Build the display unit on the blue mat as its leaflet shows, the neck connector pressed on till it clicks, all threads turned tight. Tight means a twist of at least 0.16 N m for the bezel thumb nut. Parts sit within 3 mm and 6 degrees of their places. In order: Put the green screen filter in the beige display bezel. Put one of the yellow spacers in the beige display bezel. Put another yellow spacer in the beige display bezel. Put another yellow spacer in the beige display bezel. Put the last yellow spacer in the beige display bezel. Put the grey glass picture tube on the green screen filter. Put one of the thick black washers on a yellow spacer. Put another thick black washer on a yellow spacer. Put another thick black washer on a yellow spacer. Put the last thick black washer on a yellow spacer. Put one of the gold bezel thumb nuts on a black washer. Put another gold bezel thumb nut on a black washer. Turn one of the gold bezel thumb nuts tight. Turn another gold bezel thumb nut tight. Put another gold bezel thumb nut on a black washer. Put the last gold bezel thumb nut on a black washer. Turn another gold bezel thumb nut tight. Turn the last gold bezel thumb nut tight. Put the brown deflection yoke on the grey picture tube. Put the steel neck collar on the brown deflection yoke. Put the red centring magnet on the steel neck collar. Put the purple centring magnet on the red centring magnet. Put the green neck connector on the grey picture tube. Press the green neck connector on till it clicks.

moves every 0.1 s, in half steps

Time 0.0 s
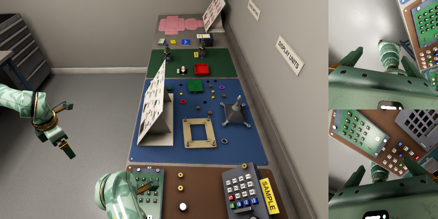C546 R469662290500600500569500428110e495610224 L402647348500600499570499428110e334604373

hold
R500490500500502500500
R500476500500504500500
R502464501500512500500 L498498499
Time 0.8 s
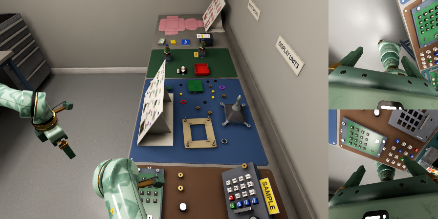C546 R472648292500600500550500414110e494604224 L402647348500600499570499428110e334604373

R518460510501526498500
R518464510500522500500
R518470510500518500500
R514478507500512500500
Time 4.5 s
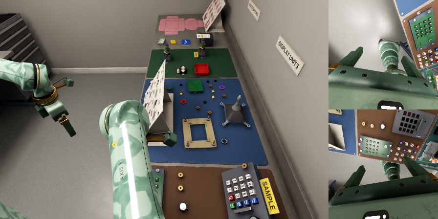C546 R479625308501600500535500406110e489575238 L404632362501600500570499428110e333579383

B516512500
B517513499
B518514499
B518515499
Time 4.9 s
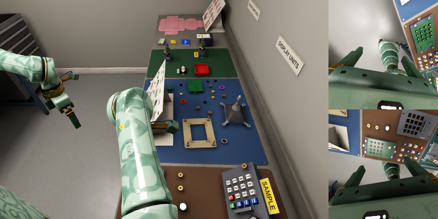C546 R481625318500600500535500406110e490575247 L405632372501600500570499428110e335579392

B519516499
B520516499
B521516499
B522517499
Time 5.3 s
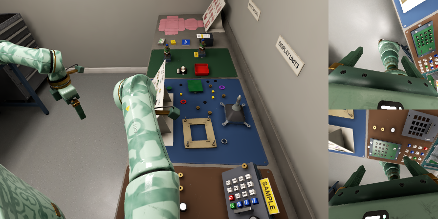C546 R482625329501600500534500406110e492575258 L407632383501600500569499428110e337579404

B523518499
B523519499
B524519499
B525520499
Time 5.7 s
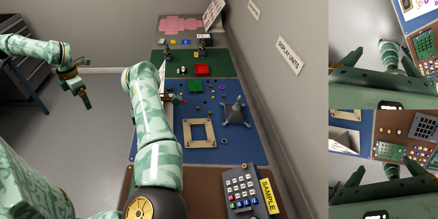C546 R484625342501600500534500406110e493575270 L409632396501600500569499428110e339579417

B525520499
B525520499
B526521499
B527521499
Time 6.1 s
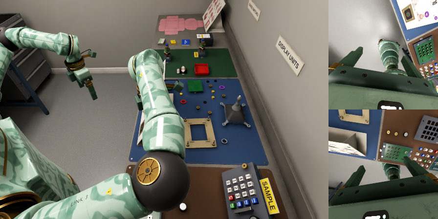C546 R486625354500600500534500406110e495575284 L411632408500600500569499428110e341579431

B527521499
B527521499
B528522499
B529523499
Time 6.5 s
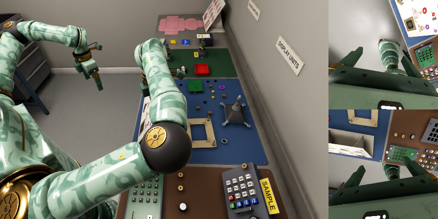C546 R489625371500600500533500406110e497575299 L414632425500600500569499427110e344579447

B529523498
B529523498
B529523499
B529523499
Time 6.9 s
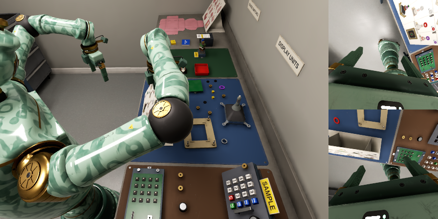C546 R492625387500600500533500406110e500575315 L417632442500600500568499427110e347579463

B529523499
B529523499
B529523499
B529523499
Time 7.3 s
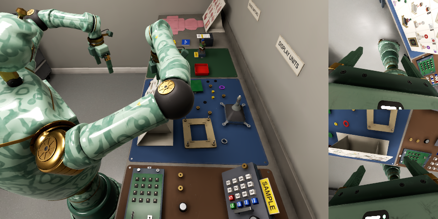C546 R494625401501600500533500406110e502575331 L420632456501600499568499427110e350579480

B529523498
B530524498
B529523499
B529523499
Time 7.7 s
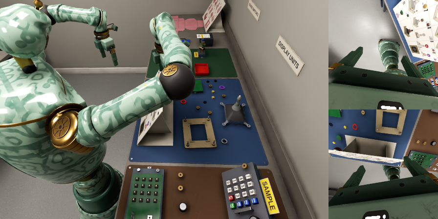C546 R497625418501600500532500405110e505575347 L423632474500600499568499426110e353579496

B529523499
B528523499
B528522499
B528522499
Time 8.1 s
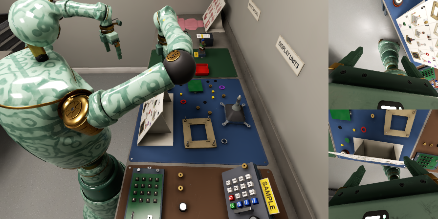C546 R500625434501600500532500405110e507575362 L426632490501600499568499426110e356579512

B527521499
B527521498
B526521498
B526521499
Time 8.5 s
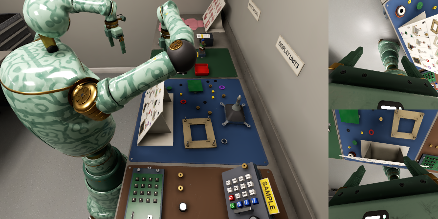C546 R503625448500600500531500405110e509575377 L429632505500600500567499426110e359579527

B525520499
B525520499
B525519499
B523518499
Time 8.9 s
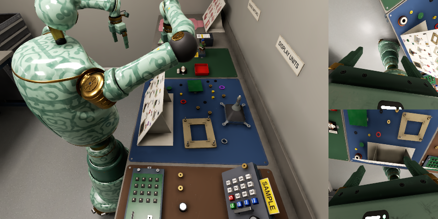C546 R505625462501600500531500405110e512575390 L432632519501600499567499426110e362579541

B522518499
B522518499
B522517499
B521517499
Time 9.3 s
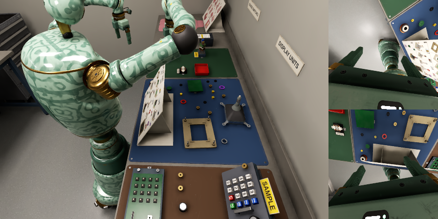C546 R507624474501600500531500405110e514575402 L434632531501600500567499426110e364579554

B520516499
B519515499
B518514500
B517513500
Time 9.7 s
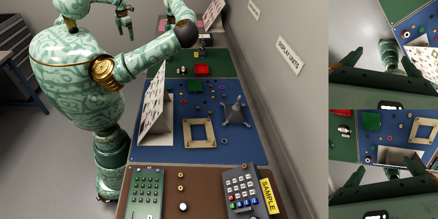C546 R509625484501600500531500405110e516575413 L436632541500600499567499425110e366579564

B516513499
B515512499
B515512499
B514511500
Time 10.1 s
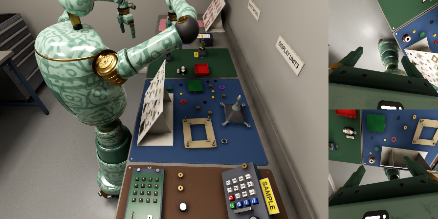C546 R511625493501600500531500405110e517575421 L438632550501600499566499425110e368579573

B512510500
B511509499
B510508499
L499498497 B509507500
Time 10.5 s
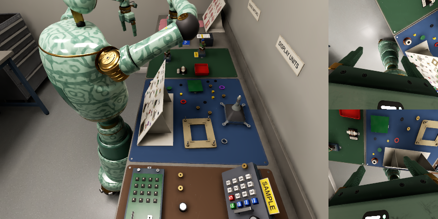C546 R512625499501600500530500405110e518575427 L439632556501600499566499425110e370579580

B508506500
B507506500
B506505499
B505504499
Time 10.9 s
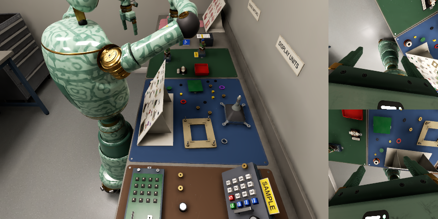C546 R513625503501600500530500405110e519575431 L440632560501600499566499425110e370579584

B504503500
B503502500
hold
hold
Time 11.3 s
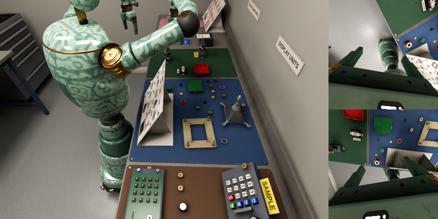C546 R513625504500600500530500405110e519575433 L440632562500600499566499425110e371579585

hold
R512508500500504500500
R527520502500510500500
R537528504500520500500
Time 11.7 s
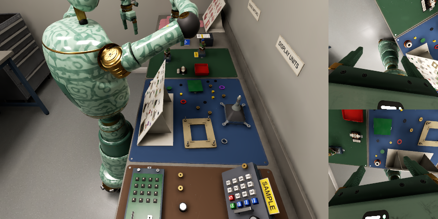C546 R516627505500600500527500404110e520576433 L440632562501600500566499425110e371579585

R539530505500528500500
R542534504500534500500
R544534505501536498500
R542536504501536498500
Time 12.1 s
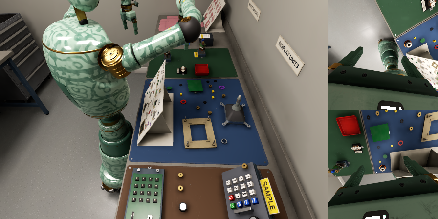C546 R525634506501600500502500400110e521581434 L440632562501600500566499425110e371579585

R539538505500536500500
R537542504500536500500
R535544505500534500500
R533544504500534500500
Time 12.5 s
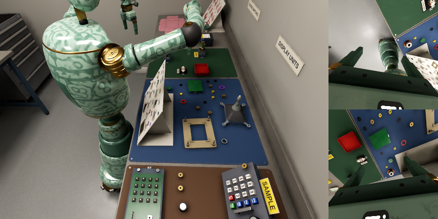C546 R534644507500600499475499403110e522587436 L440632562501600500566499425110e371579585

R530546504501536498500
R527548502501536498500
R524550503501536498500
R520554503500536500500
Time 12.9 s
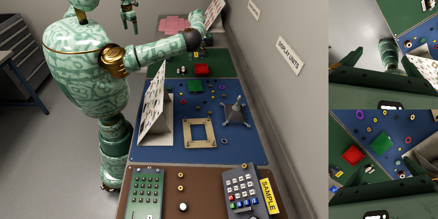C546 R540655507500600499449500414110e523594438 L440632562501600500566499425110e371579585

R518554501500534500500
R513554501500534500500
R509554501501536498500
R506556501501536498500
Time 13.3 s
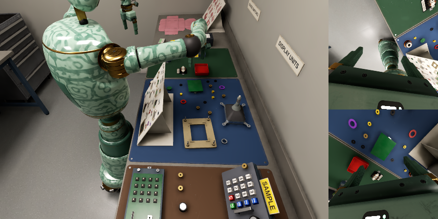C546 R543667508500600499428499431110e524602440 L440632562501600500566499425110e371579585

R504556500500536500500
R503556499500536500500
R500556500502534501500
R498556499502534501500
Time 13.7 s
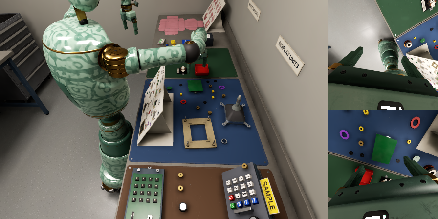C546 R544680508499600499412499453110e523610441 L440632562501600499566499425110e371579585

R498556499501536498500
R500556500501536498500
R500556500500536500500
R498554499500534500500
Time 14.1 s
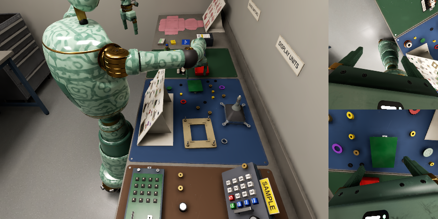C546 R544691508499600499403499476110e522618443 L440632562501600500566499425110e371579585

R498552499500530500500
R498546499500524500500
R500540500501518498500
R500530500501510498500
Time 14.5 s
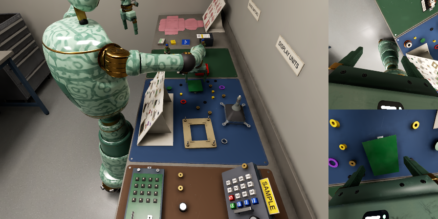C546 R544702508499600499400499497110e520624445 L440632562501600500566499425110e371579585

R498520499
R500508500
R500502500
hold
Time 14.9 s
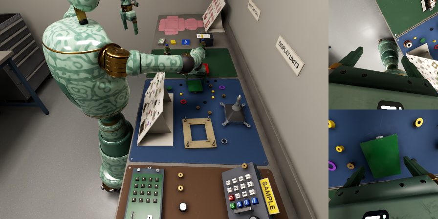C546 R544706508500600499400500500110e519626446 L440632562501600499566499425110e371579585

hold
hold
R499512497
R499524495
R499522495
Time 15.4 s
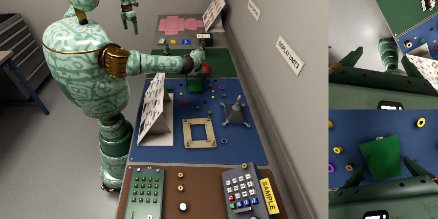C546 R544709507500600499400500500110e518627446 L440632562501600499566499425110e371579585

R501514498
hold
hold
R498500499500500500480
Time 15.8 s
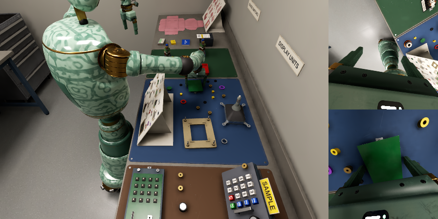C546 R544711507500600499400500500110e518629446 L440632562501600499566499425110e371579585

hold
hold
hold
R500498500500500500493
R500498500500500500504
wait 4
R498500499
R498496499
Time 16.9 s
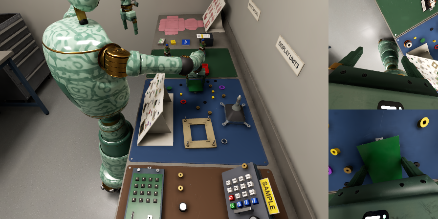C546 R544711507499600499400499500095e518629446 L440632562501600499566499425110e371579585

R498480492
R499464478
R499462448
R496466418
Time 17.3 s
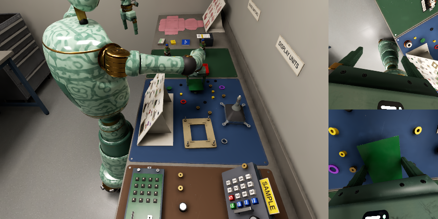C546 R544705502500600499400500500095e522624438 L440632562501600499566499425110e371579585

R492472402
R492478394
R493484393
R492488394
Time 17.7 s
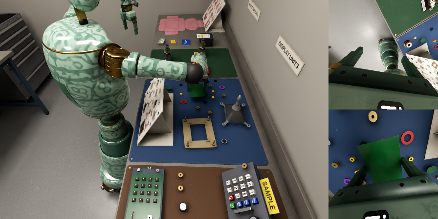C546 R542700480500600500400500500095e525619415 L440632562501600499566499425110e371579585

R493488393
R493488393
R494488391
R493488393
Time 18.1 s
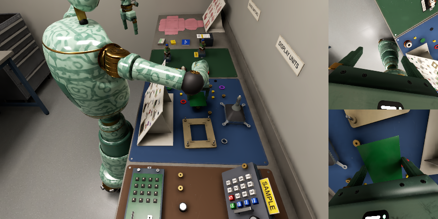C546 R540698456500600500400500500095e520615393 L440632562501600499566499425110e371579585

R493488393
R493488393
R493490393
R493490393498500499500
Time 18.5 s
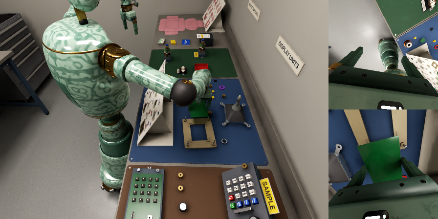C546 R538695432500600500400500500095e510611373 L440632562501600499566499425110e371579585

R494494398
R494500405
R495512420
R496522441
